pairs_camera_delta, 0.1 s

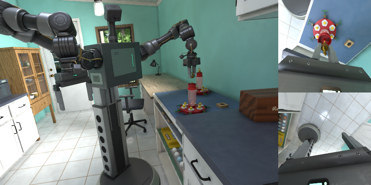R -241 37 625, 10 96 25, -63 26 -73, 110. L 365 -115 1110, 10 96 25, 91 -19 36, 23. Base. Camera 481, -10 -96 -25

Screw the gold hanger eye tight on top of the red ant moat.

R: position x=+0 y=+0 z=+0 | L: position x=+0 y=+2 z=+0 grip=-9 | base forward=+0 left=+0 turn_left=+0.0
